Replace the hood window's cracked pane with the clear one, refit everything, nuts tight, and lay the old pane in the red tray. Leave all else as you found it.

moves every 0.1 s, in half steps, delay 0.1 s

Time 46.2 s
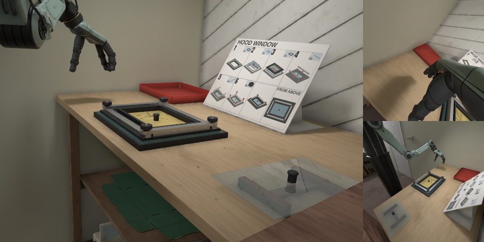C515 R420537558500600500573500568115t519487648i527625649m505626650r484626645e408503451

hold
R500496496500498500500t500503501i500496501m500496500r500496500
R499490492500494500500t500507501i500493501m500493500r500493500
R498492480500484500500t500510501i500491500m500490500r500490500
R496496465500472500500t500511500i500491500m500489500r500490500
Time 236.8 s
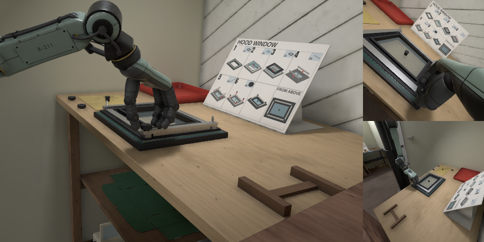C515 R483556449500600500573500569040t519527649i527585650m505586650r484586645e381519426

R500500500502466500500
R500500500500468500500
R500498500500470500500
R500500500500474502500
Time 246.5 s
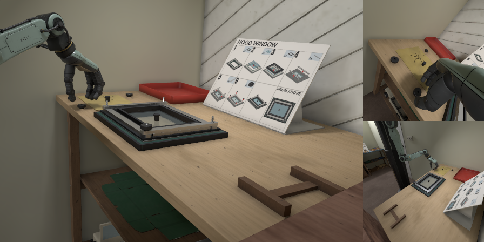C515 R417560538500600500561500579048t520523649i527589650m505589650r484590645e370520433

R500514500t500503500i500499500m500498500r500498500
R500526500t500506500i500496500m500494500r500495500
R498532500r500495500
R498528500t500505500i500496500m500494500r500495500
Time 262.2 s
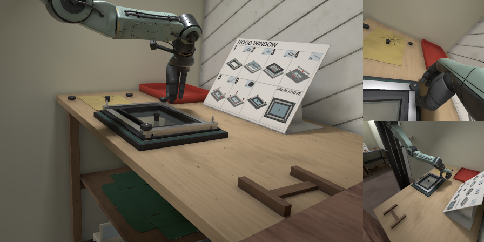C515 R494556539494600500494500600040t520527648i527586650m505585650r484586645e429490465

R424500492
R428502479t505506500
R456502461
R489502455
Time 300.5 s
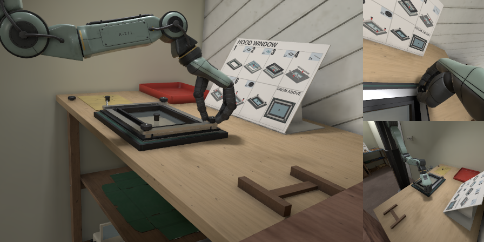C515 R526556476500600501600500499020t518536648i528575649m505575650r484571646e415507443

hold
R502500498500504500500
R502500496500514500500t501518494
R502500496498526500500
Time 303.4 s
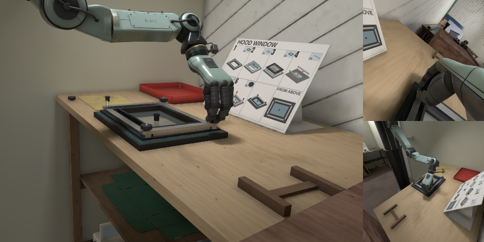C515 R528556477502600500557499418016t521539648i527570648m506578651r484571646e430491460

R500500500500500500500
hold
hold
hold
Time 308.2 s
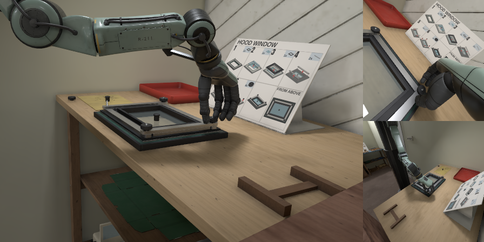C515 R526556476500600499559500581040t520527649i527585650m506586649r484587646e426501436

R500498500502468502500
R500500500500474502500
R500500500500480500500
hold
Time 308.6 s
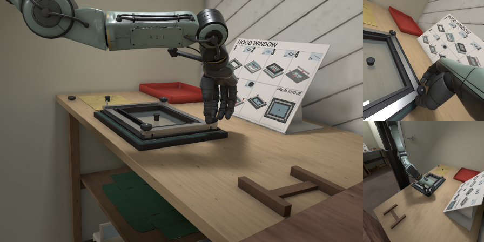C515 R526556476500600500538500593040t520527649i527585650m506586649r484587646e434495435

hold
hold
Rt500503500i500498501m500498501r500497500
Rt500506500i500496501m500496501r500495500
Ri500495500m500495500r500495500
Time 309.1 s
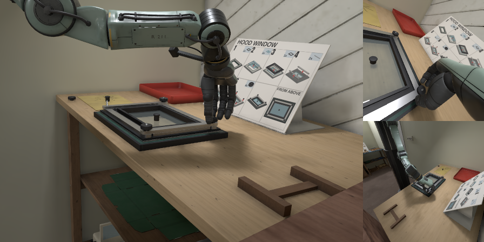C515 R526556476500600500537500593035t520530649i527584651m506584650r484584646e434494435

Rt500505500i500493500m500494500r500495500
Rt500505500i500493500m500494500r500495500
Rt500501500i500494500m500495500r500495500
Rt500499500i500493500m500494500r500495500
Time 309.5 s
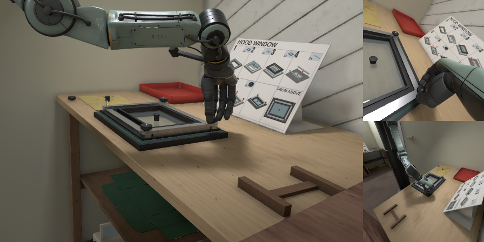C515 R526556476500600500537500593025t520534649i527577651m506577650r484578646e434494435

Ri500498499m500494499r500495500
Rm500494500r500495500
Rt500505499i500494499m500499500r500494500
R500500498t501513497i500490498m500498499r500494500
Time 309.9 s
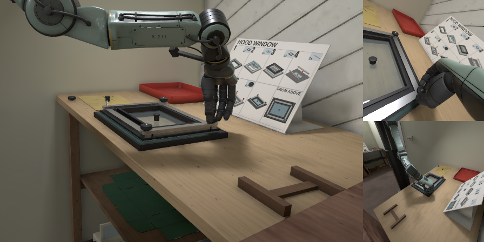C515 R526556476500600500537500593023t519532649i527575650m505573651r484572646e434494435

Rt502520494i500486496m500496497
R500500498500506500500t502523493i499485495m500494497
R500500498500520500500i499485495
R500500500500532500500i499484495r500499500
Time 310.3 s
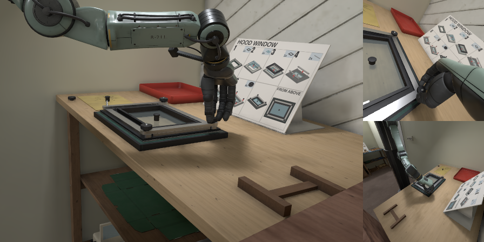C515 R526556476500600500544500590020t518535648i527573651m505573650r484567646e432496435

R500500500500536500500m500493497
R502502498500534500500t505522494i499485495
R502502498498524500500
R502500498498516500500t509522494m501492497
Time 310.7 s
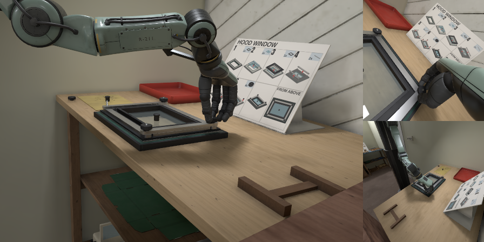C515 R526556476499600501562500578019t515535648i528573651m505574650r484566646e427500435

R502502498500514500500
R502502498500514500500
R502500498498514500500
R500500500500496500500t510522494
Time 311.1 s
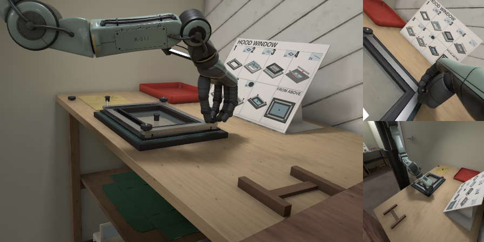C515 R526556476499600500570500572019t518535648i528572650m505574650r484566646e424502436

hold
hold
hold
hold
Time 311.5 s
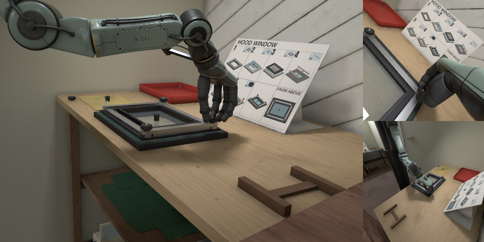C515 R526556476499600501568500574019t521535649i528572650m505574650r484566646e425502436

R502500496500514500500
R505502494498528498500t503521493m501491496
R505502494498534498500
R505502494498536500500
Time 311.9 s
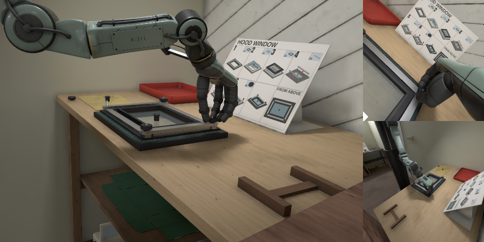C515 R526556476500600500577500564019t519535649i528572650m505574650r484566646e422503437

R505502494498538500500
R505502494500538500500
R503500494500538500500t507522493
R503500494498538500500
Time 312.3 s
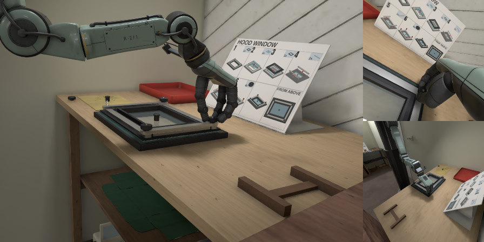C515 R526556477499600501591500541018t520536648i528570650m506575650r484566646e418506439

R503500492498538500500
R503500490498538500500t504520494i499490497m500489496
R503500490498538500500
R503500486498538500500t499516495i499492497m500487495
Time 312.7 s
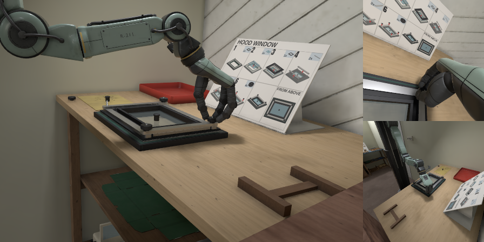C515 R526556478500600501599500511014t524539647i528567649m505576650r484566646e415507442

R501500486498538500500t498517495m501485495r500499500
R501500486498538500500
R501502486496538500500
R500502484496536502500
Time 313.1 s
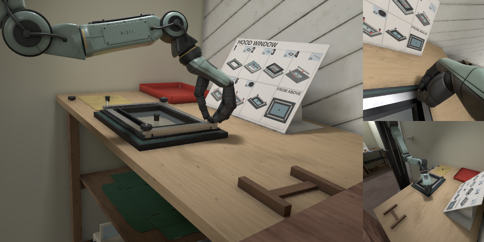C515 R527556478501600501599499483011t523540648i528564648m506576651r484565646e416506446

R500500484498524502500t499517495i499496499m500484493r500499500
hold
hold
Rt498517494i499498499
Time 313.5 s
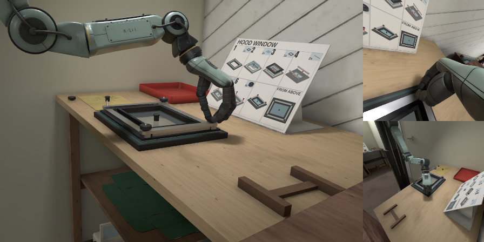C515 R527556477501600501596499474010t523540648i527562648m506575651r484564646e417505447

R498498498500500500500
hold
Rt498518495m500483493r500499500
hold
R500500500500500500500
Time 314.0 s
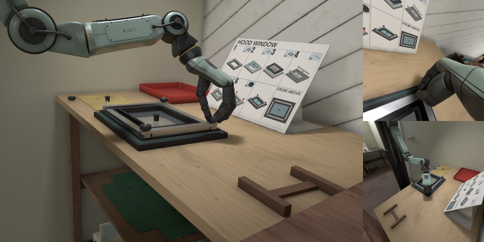C515 R527556478501600501597499474010t522540648i527562648m505575651r484564646e417505447

hold
R498500498t498518493i500499500m502483492
R498500498
R500500500500500500500
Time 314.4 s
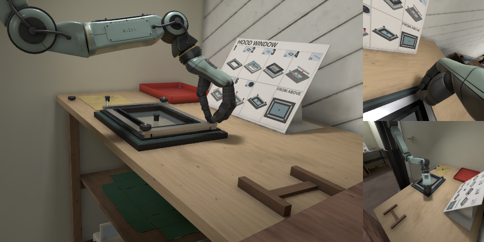C515 R527556478501600501597499474009t522540648i527562648m505575651r484563646e417505447

hold
Rt497518494i500501500m500482492
hold
hold
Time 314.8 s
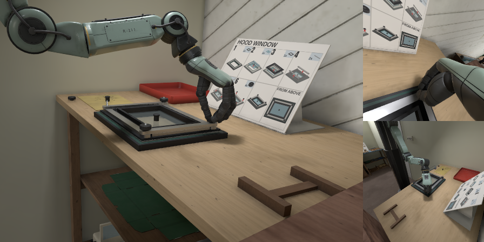C515 R527556478502600502597499474010t521540648i527562648m505575651r484563646e417505447

Rt498510497m501490496
Rt500501500m501499500
Rt501500500m501500500r500501500
Rt501500500i500501500m500501500
Rt500500499r500502500
Rt500499499i500502500m500501499r500502500
Rt500496499i500506500m500504499r500505500
Rt499491500i500514501m500507498r500511500
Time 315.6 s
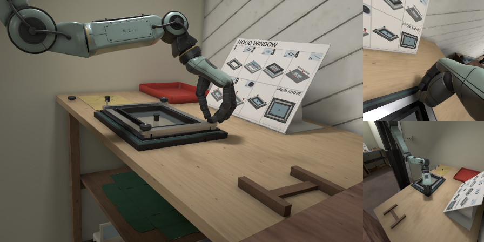C515 R527556478501600501597499474014t522538648i527564648m506578651r484566646e417505447

Rt498489501i500518502m500509499r500511499
Ri500515502m500506500r500515500
Rt499496501i500509501m500502500r500512500
hold
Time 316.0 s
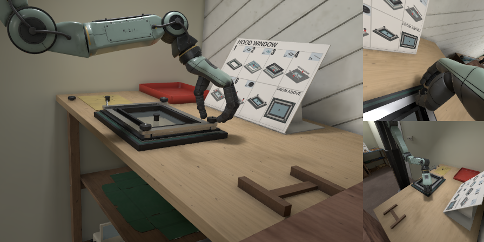C515 R527556478501600501597499474039t520527648i527583650m506587650r484581645e417505447

hold
hold
R498500496498496502500
R497502488498488504500
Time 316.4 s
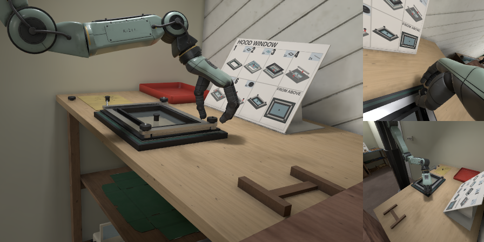C515 R527556478501600501597499475041t520526649i527585650m506586650r484586645e417505447

R495502485498480502500
R497500492500472500500
R498500498500468500500
R500500500500468500500
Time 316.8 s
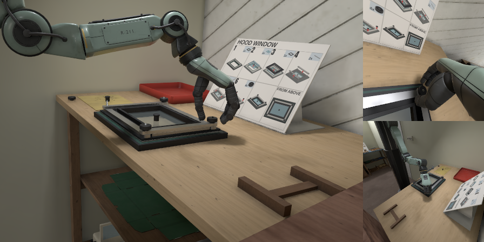C515 R527556476500600500600500492041t520526649i527585650m506586650r484586645e416506445

R500500500500468500500
R500500500502466500500
R500500498502468500500
R500498500500468500500
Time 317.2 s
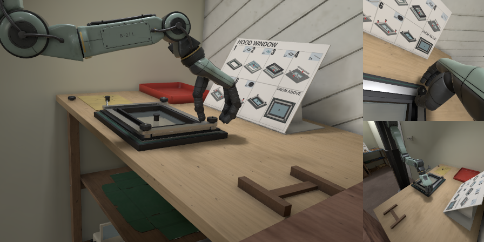C515 R526556476500600500598500521041t520526649i527585650m506586650r484586645e416507441

R500498500500466500500
R500500500502468500500
R500500498502468500500
R500500498500468500500
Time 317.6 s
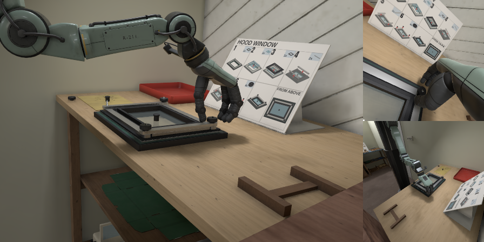C515 R526556476500600500589500545041t520526649i527585650m506586650r484586645e418506438

R500500500500468500500
R498500500502466500500
R500500500502466500500
R500500498500468502500
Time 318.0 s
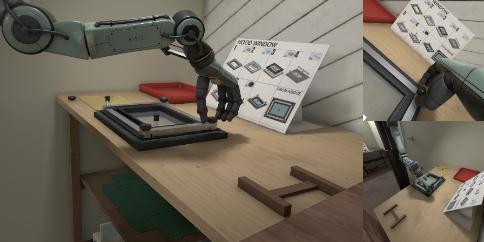C515 R526556476501600500577500564041t520526649i527585650m506586650r484586645e421504437

R500498500500468502500
R500500500500468500500
R500498500500468500500
R498498500500468500500
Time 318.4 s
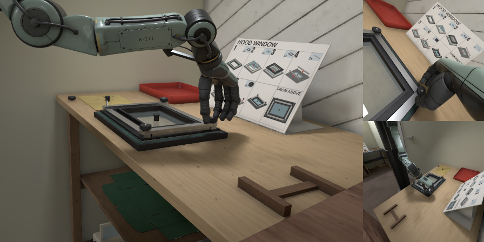C515 R526556476500600500555500583041t520526649i527585650m506586650r484586645e428499435

R500498500502468500500
R500500500502474502500
R500500498500482502500
hold
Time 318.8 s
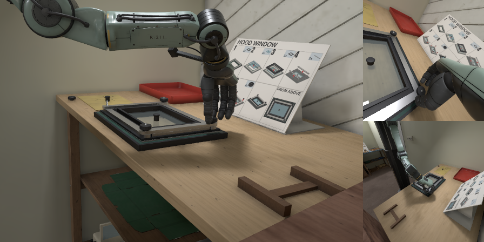C515 R526556476500600500539500592041t520526649i527585650m506586650r484586645e433495435

R500500500500498500500
hold
hold
Rt500505500i501497500m500497500r500497500
Rt500507500i501495500m500496500r500495500
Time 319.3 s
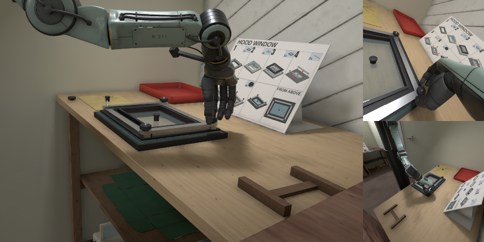C515 R526556476500600500537500593041t520526649i527585650m506586650r484586645e435494435

Ri500495500m500496500
Rt500502500i500495500m500496500r500495500
Rt500500499i500495500m500496500r500495500
Ri500495500m500496500r500495500
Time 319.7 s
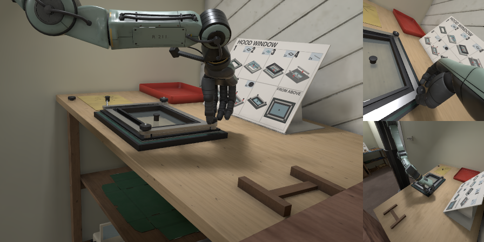C515 R526556475500600500537500593030t520531649i527579650m506581650r484580645e435494435

Ri500495500m500496500r500495500
Ri500495500m500496500r500495500
Rt500499500i500495500m500496500r500495500
Ri500500499m500496500r500495500
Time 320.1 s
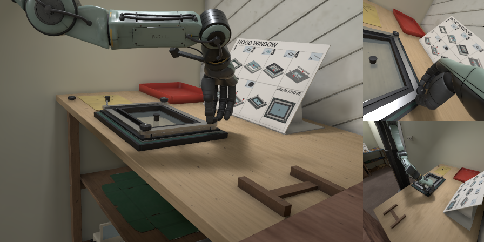C515 R526556476500600500537500593026t520530648i527574650m506577650r484575645e435494435

Ri500500499m500496500r500495500
Rt500501500m500496500r500495500
Ri500501500m500496500r500495500
Rm500495500r500495500
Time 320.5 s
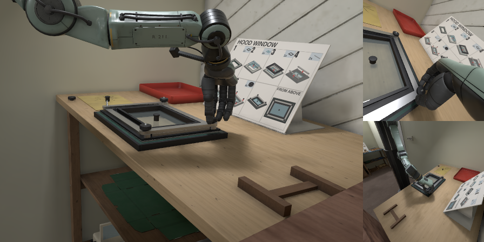C515 R526556476500600500537500593024t520529648i528574650m506571650r484567645e435494435

Rt500505500i500499500m500500499r500501500
Rt501512498i499495499m500498499
hold
Ri500495499m500497499
R500500502500508500500t501512497i500493498m500496498
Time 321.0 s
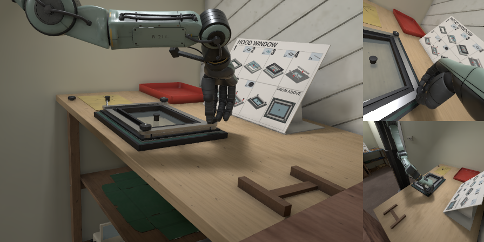C515 R526556475500600500537500593021t520532648i527574650m505571650r484567645e435494435

R500500502500524500500t501514497i500492498m500495498
R498500502500534500500
R500500502500536498500t503516496i499492497m500495498
R500500502500538498500t505518495i499491497m500494497
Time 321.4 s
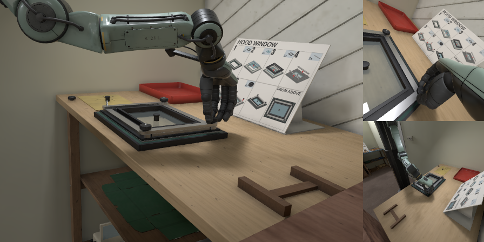C515 R526556476500600500553500585021t517532648i528572650m505571650r484568645e430498435

R500500502500538500500t506521494i499491496m500493496
R500500502500538500500t508520495m501493497
R500500502500538500500
R500498504498538500500t510520495
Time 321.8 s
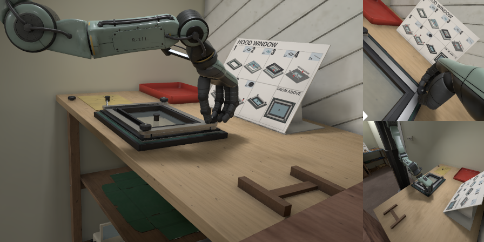C515 R526556475500600500575500566020t514533648i527572649m505571650r484568645e423503436

R500498504498540500500
R500500502500540498500t508518495i500493498
R500500500500538498500t508520494i499493498
R502500500500538500500t510520494m500491496
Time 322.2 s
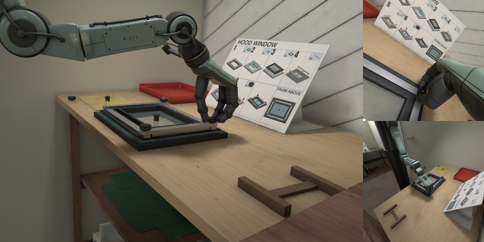C515 R526556476500600500591500541020t516533648i528570649m506573650r484568645e418506438

R502500498498540500500t505519495m500489495
R502500496498540500500t503518495
R503500494500538500500t499515496m501487495
R501500492500538500500
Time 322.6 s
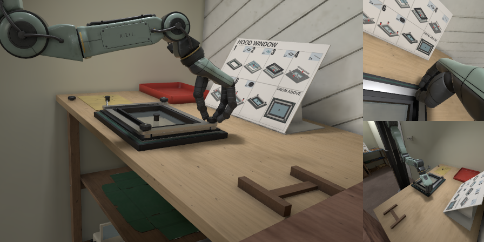C515 R526556477500600500599500513015t524538647i527568648m505574651r484568645e415507441

R501500492498540500500t498516496i500495499m501484494r500499500
R501502490498536502500
R499502492498524502500
R497502492498516502500
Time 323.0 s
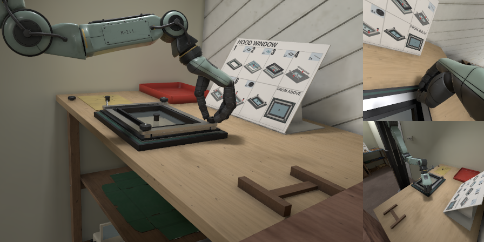C515 R527556477501600501599499487016t521536648i527566648m506574651r484567645e416506445

R497504492498514502500
R497504492498514502500
R495504491498512502500
R495504491498518502500t498515495i500498499m500483492r500499500
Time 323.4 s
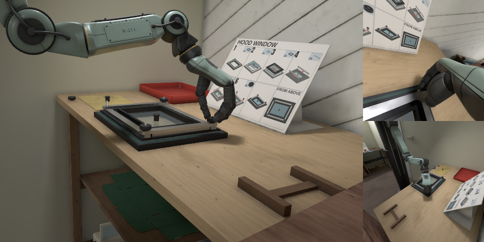C515 R527556477501600500597499477013t523538648i527565648m506574651r484567645e417505447

R495504491500528502500
R495504491498528502500
R495504491498516502500t497515495i500499500m501484493
hold
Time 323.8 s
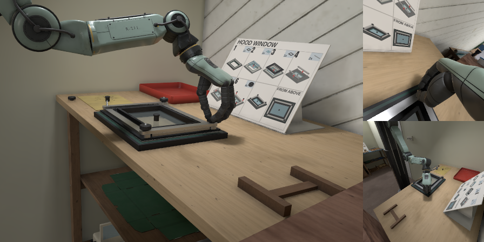C515 R527555477501600501592499461012t521538648i527564647m505575652r484566645e418503449

hold
R498498498500500500500i500501500m501482492
hold
Ri500494498m501481492r500499500
hold
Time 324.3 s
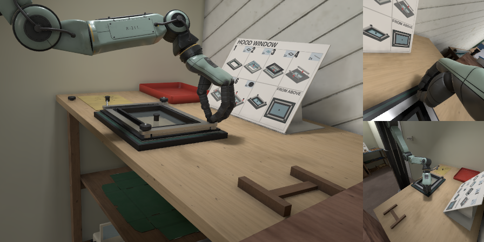C515 R528555477501600501592499461012t520539647i527565648m505575652r484566645e418503449

R500500500500500500500
hold
Rm501481492r500498500
Rt501515495m500490496
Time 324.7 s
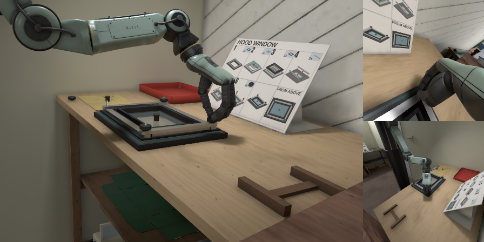C515 R528554477502600502592499461004t521542647i527559646m505571651r484565645e419503449

Rt500511497i500502501m500492498
Rt500512497i500501501
R494508497t500513496m501491497
R494508497i500499500
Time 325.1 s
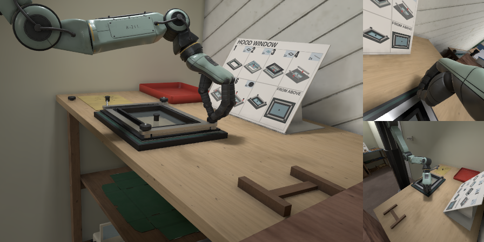C515 R528554477503600501592498461003t521543647i527560647m505570651r484563645e419503450

Rt500511496i500501500m501492497r500501500
Rt499500499i500511502m500502499r499511501
Rt498486501i500521503m500512499r500522501
Rt498480502i500526503m500518500r500524500
Rt498481502m500519500
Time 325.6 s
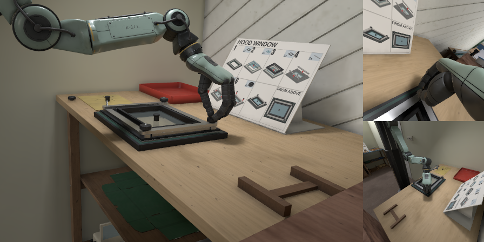C515 R528555477502600501592499461020t520537647i527575649m505577650r484579646e418503449

Rm500510500
Rt500497500m500503500
Rm500499500
hold
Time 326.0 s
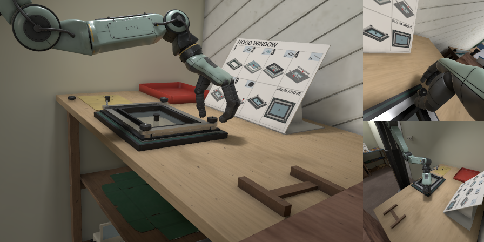C515 R527555477502600501592499461048t519523649i527589650m505590650r484590646e418503449

hold
R498494498498500502500
R495484493498502504500
R488470497
R481456506500498500500
